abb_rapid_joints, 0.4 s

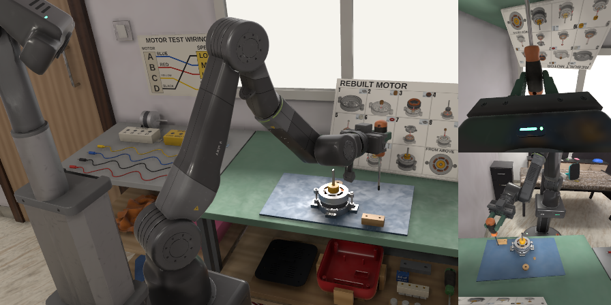R joints 30 39 103 -22 -40 9, 617 -329 230, 94 -26 -23, 25 97 -8, 33. Torso joints 394. Base. Camera -550 -576 813, 75 48 -45, 48 -87 -13
MoveAbsJ [30.1,39.0,102.5,-22.4,-40.0,9.2], vmax, fine, tool0;
g_MoveTo 32.7;
Set_torso [394.4];
Set_base [0.0,0.0,0.0];

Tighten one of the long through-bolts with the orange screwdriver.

MoveAbsJ [38.8,40.5,109.6,-46.3,-64.9,17.6], vmax, fine, tool0;
g_MoveTo 22.8;
Set_base [0.1,-0.1,0.0];
